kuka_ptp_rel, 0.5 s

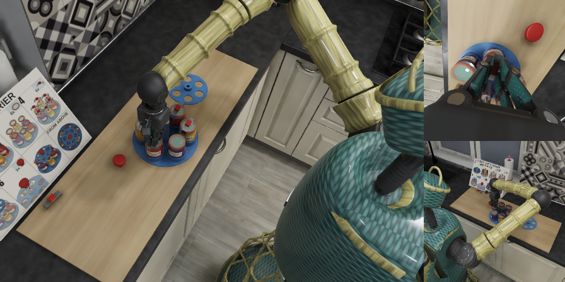R joints 116 24 64 110 -71 -69 -18, 652 28 1037, 0 0 -100, 100 8 0, 15. Torso joints 677. Base. Camera 234 544 2036, 22 -51 -83, -84 -54 11

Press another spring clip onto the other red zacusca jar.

PTP_REL {A1 -0.18, A2 -0.05, A3 -0.14, A4 -0.06, A5 -0.18, A6 0.16, A7 0.00}
GRIP(0.0)
SET_torso({t1 0.9})
